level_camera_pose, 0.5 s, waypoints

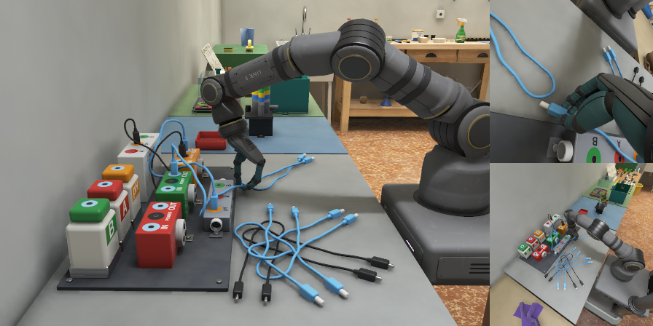R -1 389 969, -23 97 9, 86 24 -45, 8, tips 13 26 104, 18 47 105, 4 46 105. Base. Camera 415, 0 33 94, 100 0 0
R500597492477597509586524455008t500500500i500500500m500500500 B500500500

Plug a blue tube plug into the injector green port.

R500572492474596506583526451000t501515495i499489496m500496498
